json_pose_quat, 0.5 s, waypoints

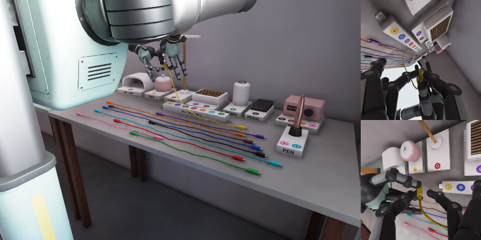R 635 131 1000, 34 50 -80, 3 -85 -52, 25, tips 0 -22 145, 23 103 129, 0 20 147, -23 103 129. L 647 157 986, 2 -88 -47, 77 -29 57, 7, tips 0 13 144, 23 -78 145, 0 -11 146, -23 -78 145. Base. Camera -255 -529 1180, 77 50 -39, 54 -84 -1
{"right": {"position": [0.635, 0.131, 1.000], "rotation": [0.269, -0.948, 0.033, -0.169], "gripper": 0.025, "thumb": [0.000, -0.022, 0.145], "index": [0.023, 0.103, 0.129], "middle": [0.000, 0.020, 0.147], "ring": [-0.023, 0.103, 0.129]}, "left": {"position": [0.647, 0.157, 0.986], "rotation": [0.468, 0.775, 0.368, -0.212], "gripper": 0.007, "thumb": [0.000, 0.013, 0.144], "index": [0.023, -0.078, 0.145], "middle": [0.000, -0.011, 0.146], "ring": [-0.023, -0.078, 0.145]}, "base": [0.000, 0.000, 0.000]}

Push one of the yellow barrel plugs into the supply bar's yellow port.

{"right": {"position": [0.635, 0.134, 0.995], "gripper": 0.008, "thumb": [0.000, -0.013, 0.145], "middle": [0.000, 0.011, 0.147]}, "left": {"gripper": 0.000, "thumb": [0.000, 0.006, 0.141], "middle": [0.000, 0.001, 0.141]}}
